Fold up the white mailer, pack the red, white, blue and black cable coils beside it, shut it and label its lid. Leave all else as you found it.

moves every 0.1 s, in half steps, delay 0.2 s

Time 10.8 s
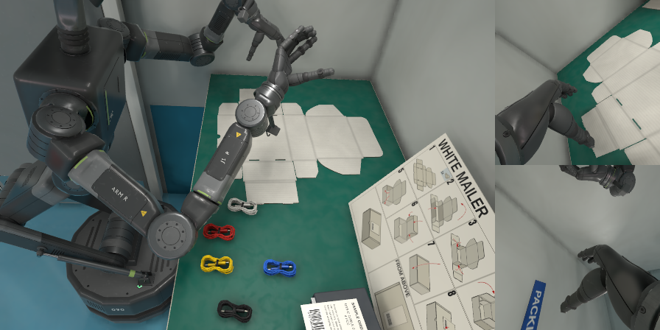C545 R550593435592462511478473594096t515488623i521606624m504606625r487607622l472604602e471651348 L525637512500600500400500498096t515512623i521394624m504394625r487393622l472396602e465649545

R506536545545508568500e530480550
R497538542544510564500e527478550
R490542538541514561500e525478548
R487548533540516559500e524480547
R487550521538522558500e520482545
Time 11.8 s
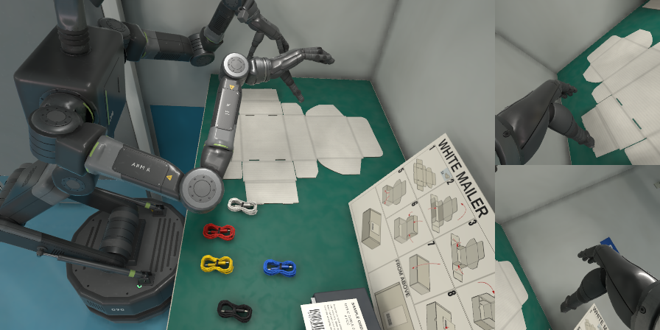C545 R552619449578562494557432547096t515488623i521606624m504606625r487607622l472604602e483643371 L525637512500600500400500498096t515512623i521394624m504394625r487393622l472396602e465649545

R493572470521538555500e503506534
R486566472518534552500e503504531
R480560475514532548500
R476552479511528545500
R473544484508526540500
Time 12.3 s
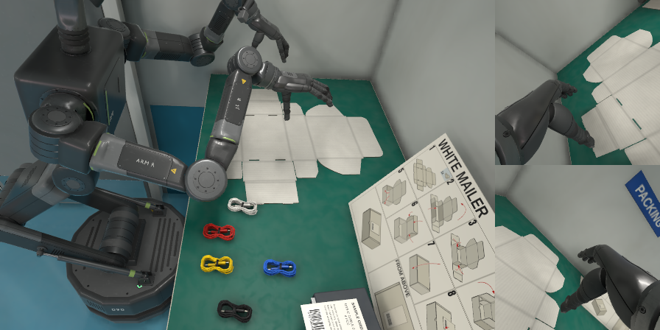C545 R549638443539591490592462513096t515488623i521606624m504606625r487607622l472604602e484644380 L525637512500600500400500498096t515512623i521394624m504394625r487393622l472396602e465649545

R473538487507522535500
R473532490504518530500e500500517
R477524491503516525500e500496511
R482516493501512518500
R486510494501508513500
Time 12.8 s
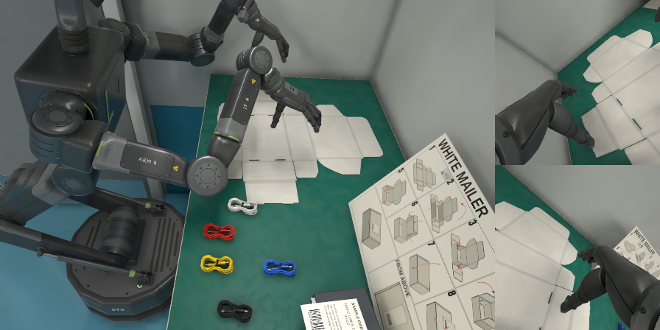C545 R542649440508599492599492493096t515488623i521606624m504606625r487607622l472604602e484645385 L525637512500600500400500498096t515512623i521394624m504394625r487393622l472396602e465649545

R490506496501504507500
R494500497501502504500
hold
hold
hold
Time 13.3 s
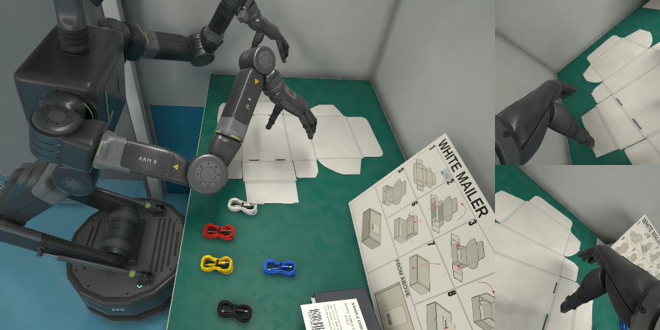C545 R539651439499600493599500487096t515488623i521606624m504606625r487607622l472604602e484645387 L525637512500600500400500498096t515512623i521394624m504394625r487393622l472396602e465649545

hold
hold
hold
R496496496
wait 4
B497493503
B491480507
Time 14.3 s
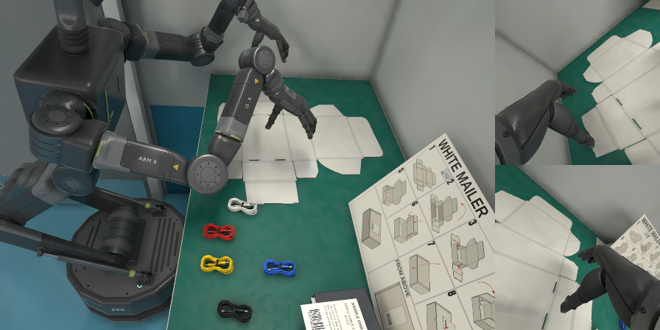C545 R539651439499600493599500487096t515488623i521606624m504606625r487607622l472604602e484645386 L525637512500600500400500498096t515512623i521394624m504394625r487393622l472396602e465649545

B484466512
B479455516
B476450518
B476450518
B480457515
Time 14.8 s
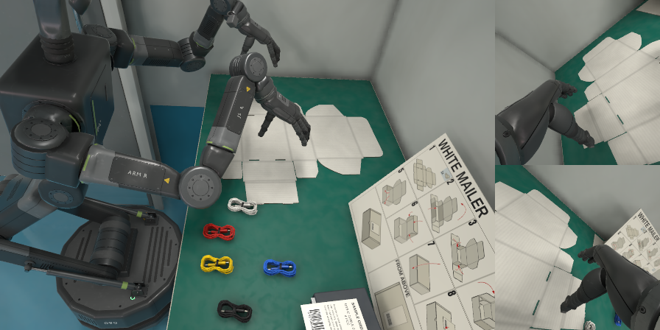C545 R532651429499600493600500491096t515488623i521606624m504606625r487607622l472604602e480645376 L515636501500600500400500494096t515512623i521394624m504394625r487393622l472396602e456648535

B486467512
B492482507
hold
hold
hold
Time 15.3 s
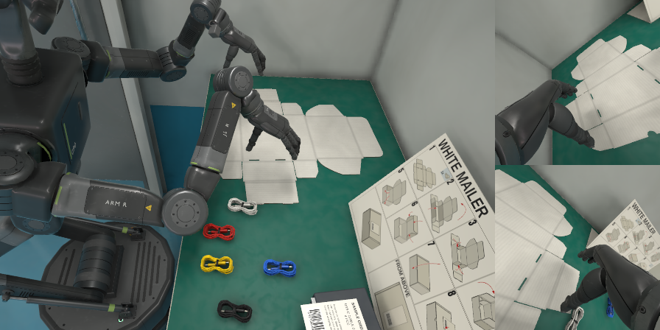C545 R525651416499600493600500495096t515488623i521606624m504606625r487607622l472604602e475645361 L505636488500600500401500489096t515512623i521394624m504394625r487393622l472396602e442649518

hold
hold
hold
hold
hold
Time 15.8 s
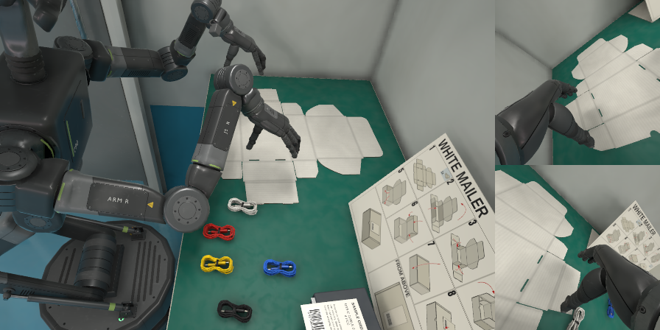C545 R526651418500600493600500495096t515488623i521606624m504606625r487607622l472604602e475645361 L505637490500600500401500489096t515512623i521394624m504394625r487393622l472396602e443649518

R499498499
L506494503
L521492516500498497500e510504487
L541490538501494496500e518510473
L558498561501492496500e524516459
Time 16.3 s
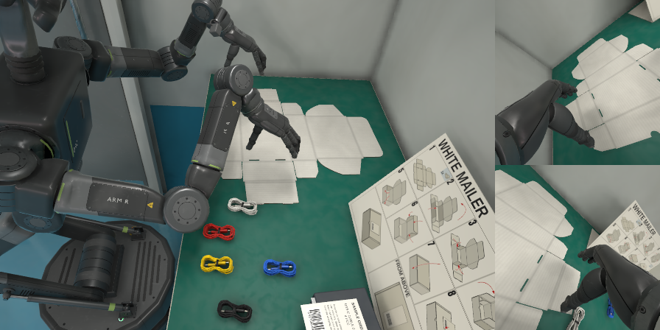C545 R526651418499600493600500495096t515488623i521606624m504606625r487607622l472604602e475645361 L506636491500600500401500489096t515512623i521394624m504394625r487393622l472396602e442648518

L566512578504492499500e530516451
L564534584506492506500e531518443
L554556579508494514500e530518439
L542572568508498520500e527514442
L527574550508502520500e520512449
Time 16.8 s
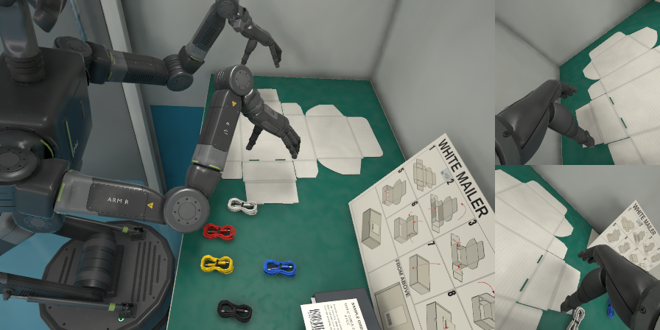C545 R526651418499600493600500495096t515488623i521606624m504606625r487607622l472604602e475645361 L520640507499600501401499483096t515512623i521394624m504394625r487393622l472396602e448651508

L514564531507504518500e514510460
L506540514506504511500e509506475
hold
hold
hold
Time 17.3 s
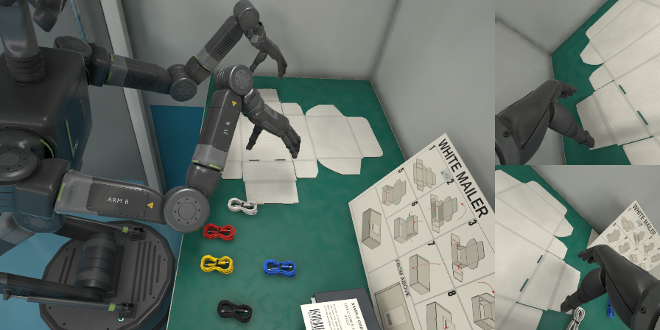C545 R526651418499600493600500495096t515488623i521606624m504606625r487607622l472604602e475645361 L525655517485599506402486485096t515512623i521394624m504394625r487393622l472396602e453654498

hold
L499498499
hold
R517522492500500506500e504492487 L507518499
R545560483499500513500e509478469 L521552499
R561596476499500518500e509478463 L527582496
R552614479500500520500e500500477 L521592496
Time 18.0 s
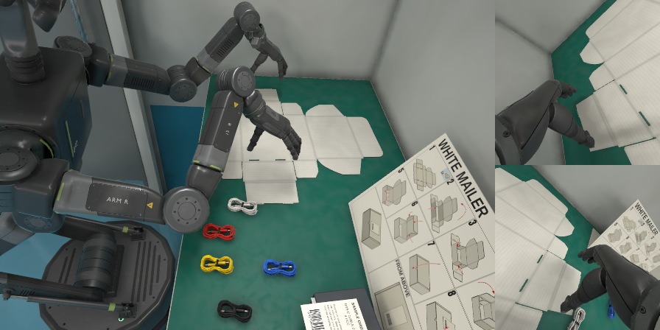C545 R527654417497600492600502496096t515488623i521606624m504606625r487607622l472604602e475645360 L526657517485599507402486485096t515512623i521394624m504394625r487393622l472396602e453655497

R531596486500500514500 L508572497500498500500
R510558493 L500544500
R500526497 L497520500
R496516499501500499500 L497514497
R499512499 L497510497
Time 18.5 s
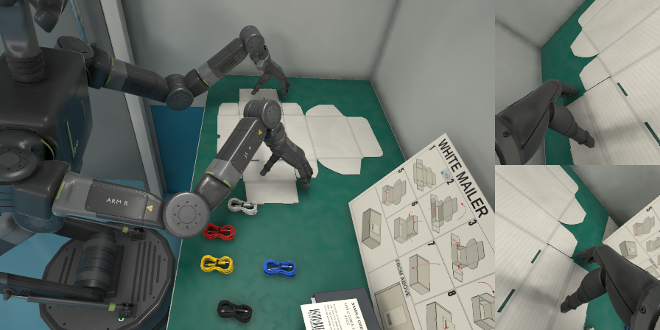C545 R536674414486599491599514495096t515488623i521606624m504606625r487607622l472604602e475644356 L530675517485599506402486484096t515512623i521394624m504394625r487393622l472396602e449662495

hold
L499502499
hold
hold
R486500508m500501500 L492500489
R477500520 L483500483
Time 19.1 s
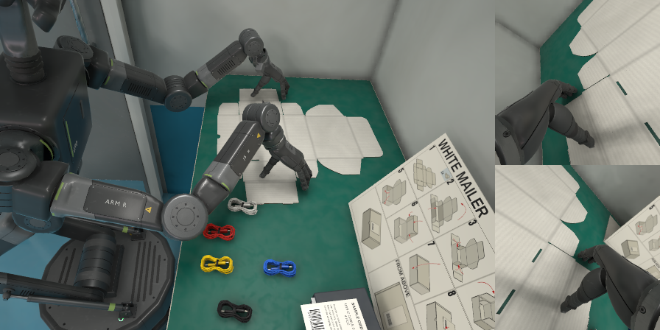C545 R536676414486599492599513496096t515488623i521606624m504606625r487607622l472604602e475646355 L530676517486599506402487484096t515512623i521394624m504394625r487393622l472396602e448663495

R479500538 L482500493
R487500547 L486500514
R477500545 L487500530
R460500534m501498501e497502517 L482500535
R441498520501502501500e500500492 L465500527499502501500
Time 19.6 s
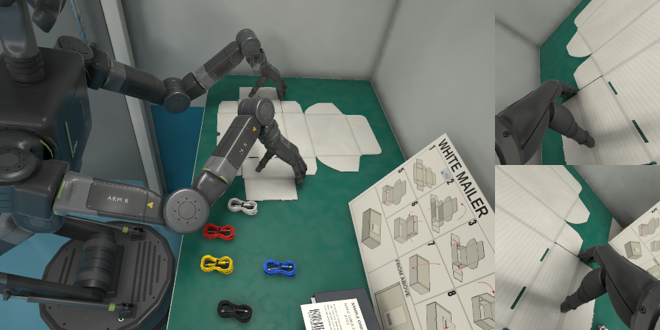C545 R533676421487599492599513495096t515488623i521606624m503608625r487607622l472604602e474646360 L528676517486599507402487484096t515512623i521394624m504393625r487393622l472396602e447665495

R428498507501504501500e506492475 L448500516500504503500m500502501
R419500499500506503500e507486467 L439500504500504503500m500502501
R419500496500506503500m500497500e509478469 L435500500500504503500m500503501
R421500497500506503500e507474473 L432500497500506503500m500504501
R421500497500506503500e509470477 L429500497500508503500
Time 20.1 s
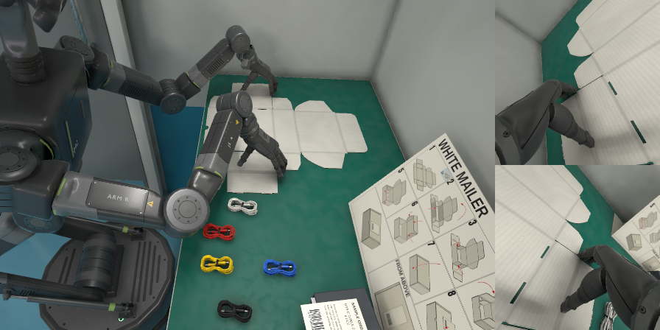C545 R518676424487599492599513493096t515488623i521606624m504608625r487607622l472604602e475645358 L518676522486599507402487486096t515512623i521394624m504392625r487393622l472396602e442669499

R421500497500506503500m500498501e509468483 L429500497
R421500497i500498501e508464489 L432500497499506501500
R422500499500504503500e507462493 L432500497500506503500m499503501
R424500497500506503500e507460499 L435500497500506503500
R434500499e507464501 L442500496500506503500i500501501
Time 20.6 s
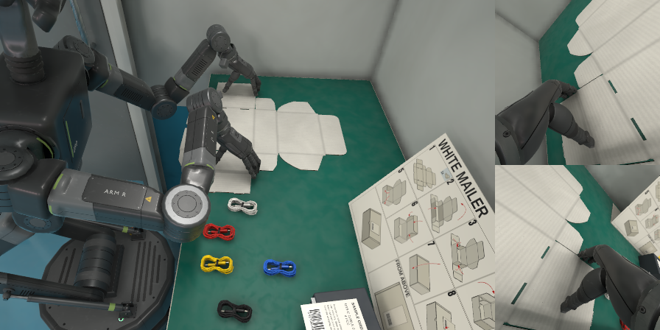C545 R499676424486599493598513488096t515488623i521606624m504607625r487607622l472604602e477638352 L502676522487599508401488491096t515512623i521394624m504393625r487393622l472396602e433677501

R449498497500504503500e507466501 L456498499
R475488494e506458497 L477488503m501502500
R496472490e506446489 L494474500497502503500
R516454490503500500500m499500500e504430484 L489462463496506496500m501500500e496488524
R528444492508500500500i500501500m500501500e500424477 L472462418496512490500i500498499m500498499e469498537
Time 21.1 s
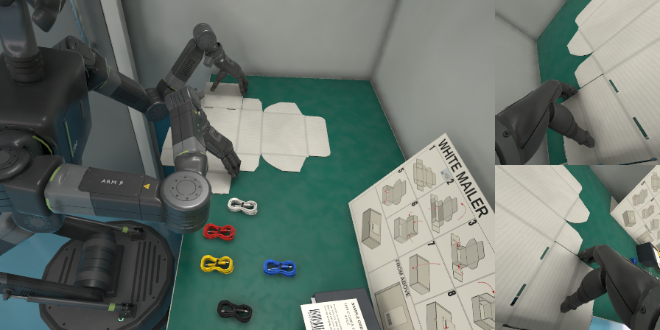C545 R487675424486599493598513485096t515488623i521605624m504605626r487607622l472604602e479628352 L493675522486599508401487495096t515512623i521396625m504396626r487393622l472396602e426681502

R540444489525500497500m500502499e494450446 L456476385493514487500e449512531
R548452486544500493500e486490412 L453492374492516486500e445514527
R555462482559500489500e479536391 L455504370492516486500m500499500e439510530
R561468479565500486500e469558387 L456508371492516486500e441500540
R562474480568502486500e461564390 L459510388492512489500e452492540
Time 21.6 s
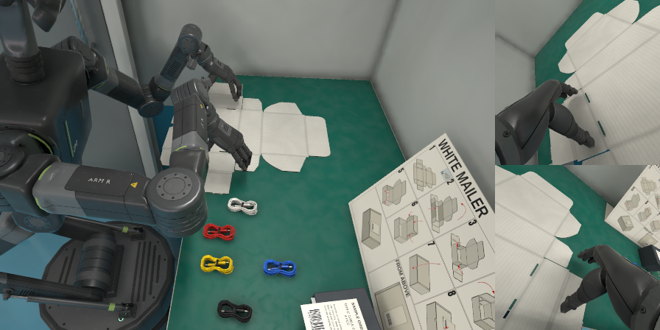C545 R496664422488599513598513487096t515488623i521604625m504606625r487607622l472604602e478616342 L486670501496600505400495505096t515512623i521398625m504394625r487393622l472396602e420681508

R562478483566502487500 L468510414492510492500e466490534
R562480483566500487500 L480506449e480492520
R565484483566500487500 L492502477e492496508
R565486483568502486500
R566490485569502487500
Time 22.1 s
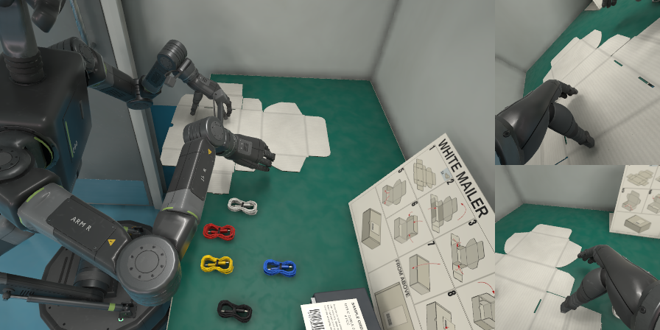C545 R512658420498578563599508493096t515488623i521604625m504607625r487607622l472604602e469630317 L479672480503600500401503513096t515512623i521398626m504393625r487393622l472396602e409680516

R565492486566502487500
R561494487564500487500
R540496492542500492500
hold
R500496500504502499500
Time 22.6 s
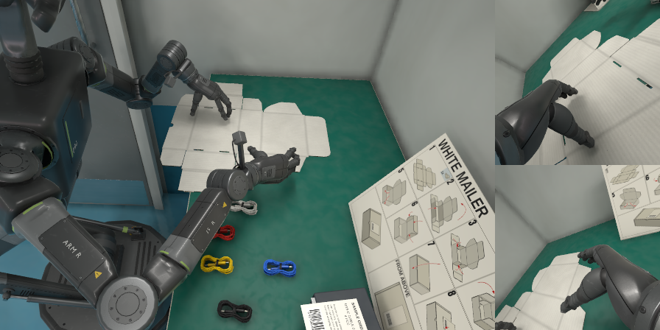C545 R528654417504535594600501495096t515488623i521604625m504607625r487607622l472604602e459645308 L479672480503600500401503513096t515512623i521398626m504393625r487393622l472396602e409680517

hold
hold
hold
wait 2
R497496503
hold
